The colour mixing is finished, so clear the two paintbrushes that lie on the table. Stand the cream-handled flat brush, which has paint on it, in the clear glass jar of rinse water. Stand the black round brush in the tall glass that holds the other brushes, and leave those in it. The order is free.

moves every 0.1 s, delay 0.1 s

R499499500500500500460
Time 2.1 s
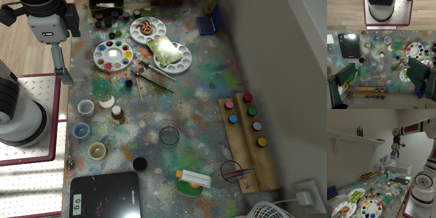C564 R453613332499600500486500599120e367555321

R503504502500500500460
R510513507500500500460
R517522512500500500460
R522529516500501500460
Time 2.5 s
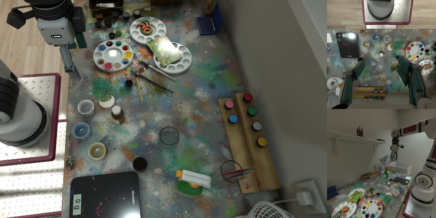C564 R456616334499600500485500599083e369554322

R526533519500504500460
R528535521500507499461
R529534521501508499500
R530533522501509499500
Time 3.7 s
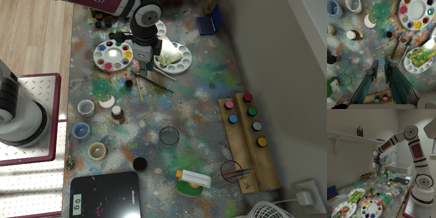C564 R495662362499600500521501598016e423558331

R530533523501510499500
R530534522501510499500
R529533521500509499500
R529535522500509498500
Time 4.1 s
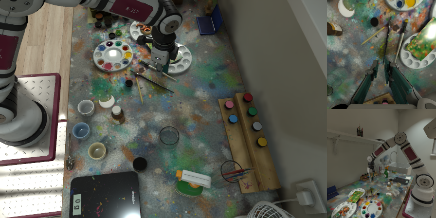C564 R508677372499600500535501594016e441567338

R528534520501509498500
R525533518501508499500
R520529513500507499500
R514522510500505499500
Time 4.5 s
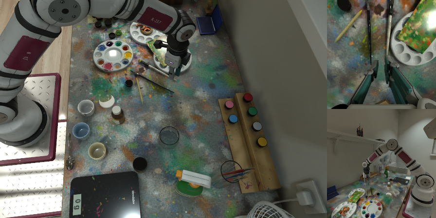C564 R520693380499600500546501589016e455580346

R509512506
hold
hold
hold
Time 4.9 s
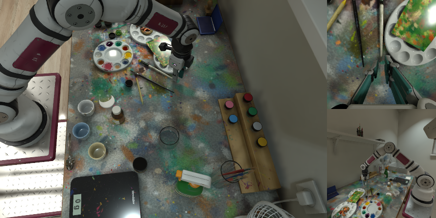C564 R523698382500600500549501587016e460586350

R500498499
R500499499
R500500498
R499502496501501500500
R499503496
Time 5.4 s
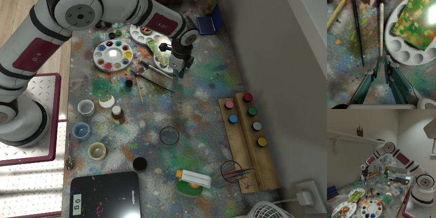C564 R524699382500600500549500587016e460586349

R500503498
R500503500
R500504500
R499504500
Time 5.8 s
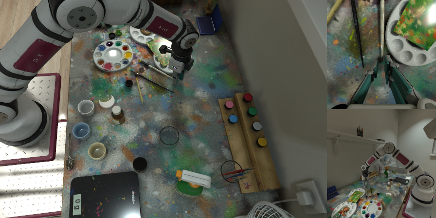C564 R524701381500600501550500587016e461586349

R499504499
R499504499
R499504499
R499503500
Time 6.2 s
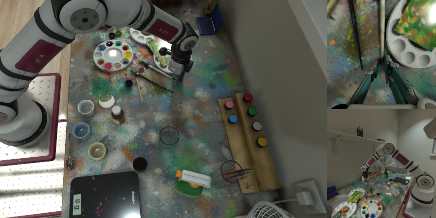C564 R524704381500600500550500587016e462588349

R499498500
hold
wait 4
R494498500
R488499500
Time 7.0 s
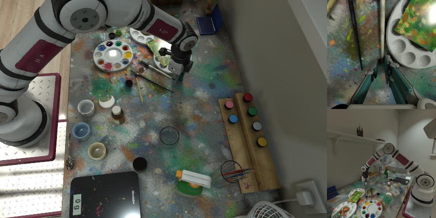C564 R523704381500600500550500587016e462588350

R485499500
R485499500
R485500501
R486500501500500500484
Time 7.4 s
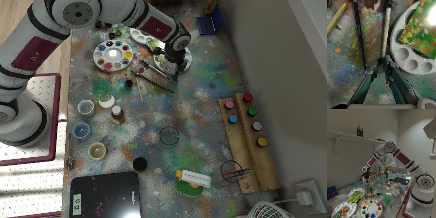C564 R518704381500600500550499587016e459585350

R490500500
hold
R499499499
hold
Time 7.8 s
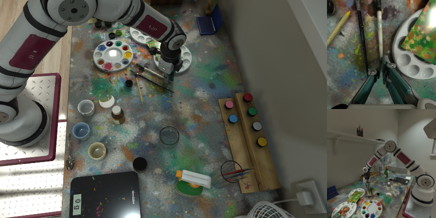C564 R515704382500600500550500587004e457583350

hold
R499489495497502499500
R498477490493504497500
R498466486490506494500
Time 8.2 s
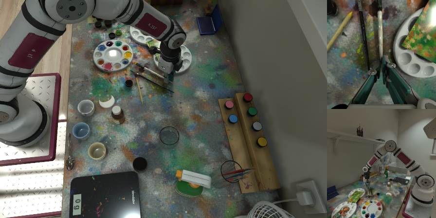C564 R514703381500600499551501586004e456582351

R498461482487507493500
R499457479486508493500
R499457478486508492500
R500457476486508491500
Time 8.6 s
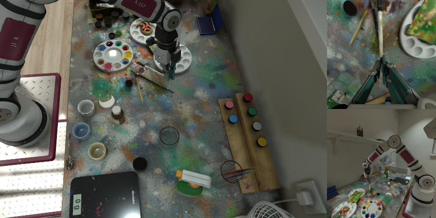C564 R514685372510597479561511579004e445575355

R500456474485508491500
R500458472485508491500
R501459470486508490500
R501460468486508489500
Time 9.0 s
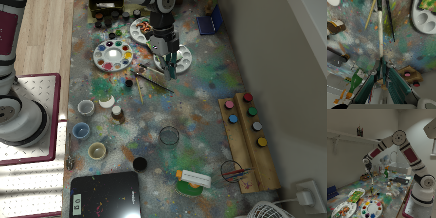C564 R514668361519589458571517568004e434569357

R502462467486508489500
R503464466487507489500
R503465464487507489500
R503467463487506488500
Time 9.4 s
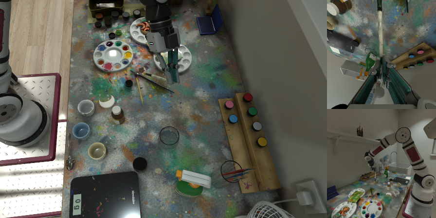C564 R515652347526575440581517556004e427565356

R504469461487506487500
R504472459487506487500
R505475458487505487500
R505480456488504487500
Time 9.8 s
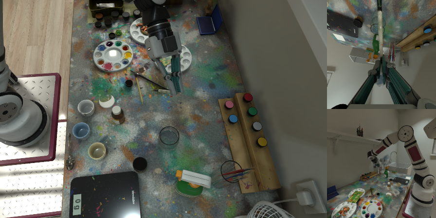C564 R517640330532557424588511546004e423563355

R505486456488504487500
R505494457489504487500
R504502461489503488500e512507507
R502508470491502490500
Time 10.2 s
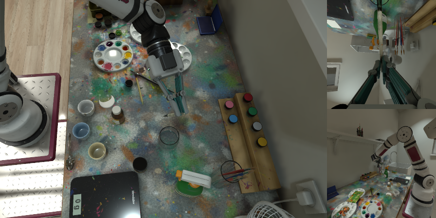C564 R519636314536539415591503540004e424563355

R500510481494501493500
R499506490
R499501496499500499500
hold
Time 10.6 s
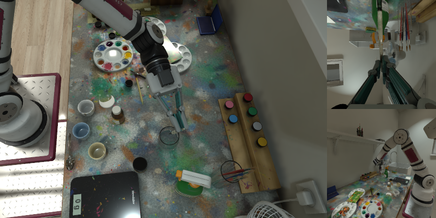C564 R519639305538527411592497539004e428567359

hold
R499498499
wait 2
R498497499
hold
R499497499
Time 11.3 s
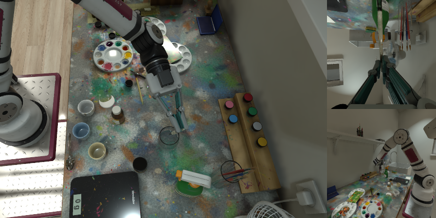C564 R519639305538526411592497539004e428567358

hold
hold
R499513501500500499500
R498527502
R498535504
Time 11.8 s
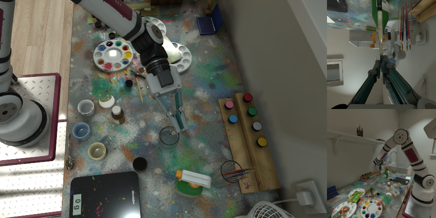C564 R519641305538526411592497539004e429567359

R497535505501501500500
R496534505
R497531506
R498525506
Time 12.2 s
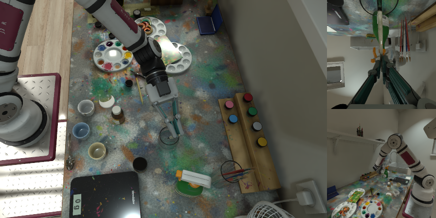C564 R518657307537526411593496538004e436575367

R499519505500499500500
R499510502
hold
hold
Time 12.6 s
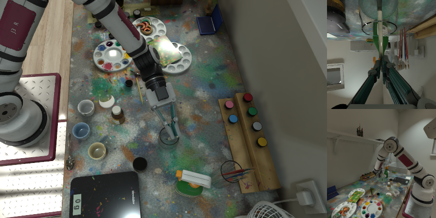C564 R518665309538526411592497538004e440581372

hold
R499500500
R500503500
R500504499
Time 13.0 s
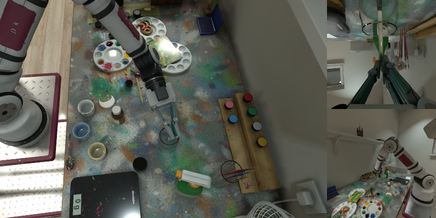C564 R518666309538526411592497539004e440581372

R499504499
R499498500
hold
hold
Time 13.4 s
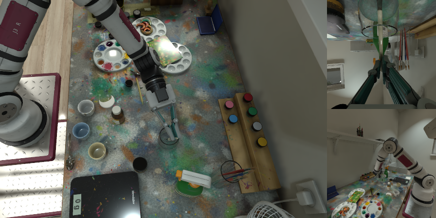C564 R518667308538525411592497539004e441582373

hold
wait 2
R499498500500500500514
hold
hold
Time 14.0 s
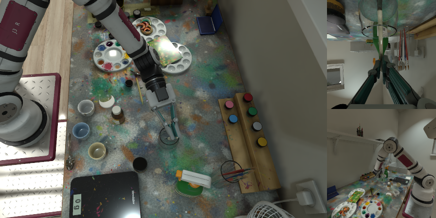C564 R518667309538526411592497539008e441582372

hold
hold
hold
R494496510
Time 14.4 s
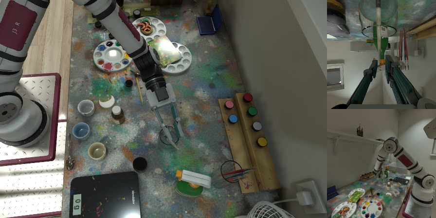C564 R518667309538526411592497539020e441582372

R489493521501500501496
R486492530504499505500
R486493533506499508500
R485496535509498511500
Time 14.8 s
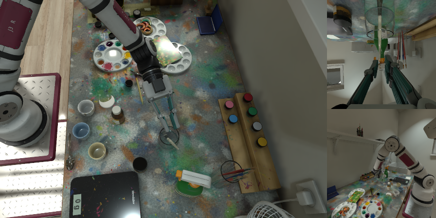C564 R515665315538528412592498539017e436578372

R485499533510497513500
R486502532511496514500
R486505532512496514500
R485507531512496513500
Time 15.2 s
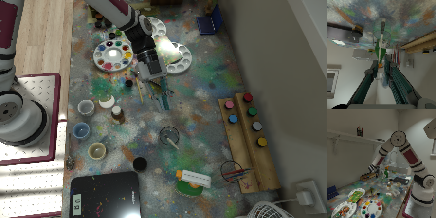C564 R509665330535545418590507543016e429571366

R485509531512495513500
R485510531512495513500
R485510530512495512500
R485511530512494512500
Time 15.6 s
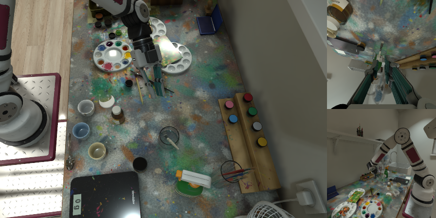C564 R503669346529567432583517553016e427567361

R484512531513493512500
R484514529513493511500
R485514529513493511500
R485515528513493511500
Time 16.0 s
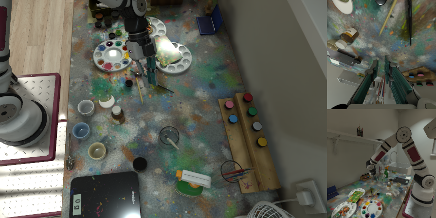C564 R496675360522583448574520564016e426566358

R485516528513492510500
R485517527514492509500
R484518527514492509500
R484518525514492509500
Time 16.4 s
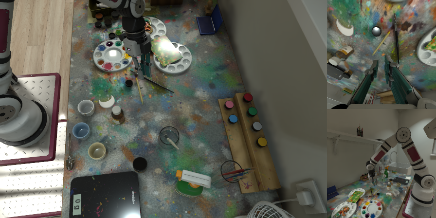C564 R490683373514594468564516575016e429566356

R484520524514492509500
R486521522514492508500
R487521518513493506500
R489518513511494505500
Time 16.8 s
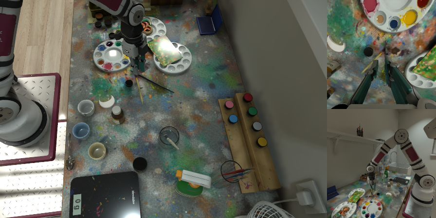C564 R484692384505599488552508585016e434567353

R492513509508495504500
R495507504
hold
hold
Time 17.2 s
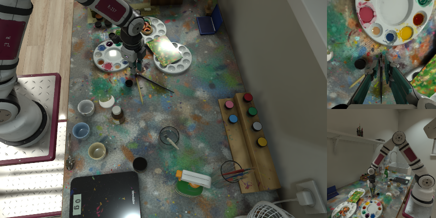C564 R481699388500600500546500589016e439569351

R500498499
hold
R500501499
R499503498501500500500
R499504497
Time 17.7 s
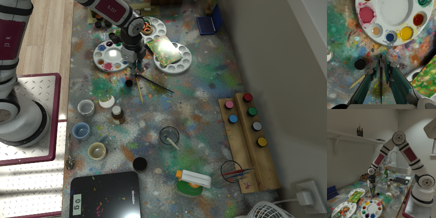C564 R481699388500600500546500589016e439569351

R499503498
R500504499
R500504500
R500504500
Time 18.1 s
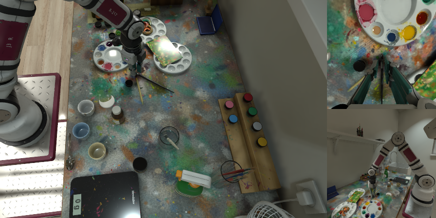C564 R481701388500600501546500589016e440570351

R499503500
R499503499
R499504499
R499498499
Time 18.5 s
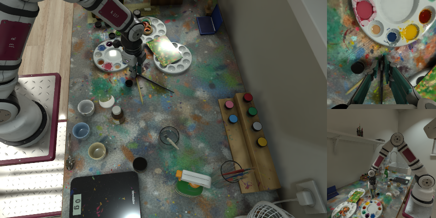C564 R481704388500600501546499589016e442571352

hold
hold
hold
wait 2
R506499501
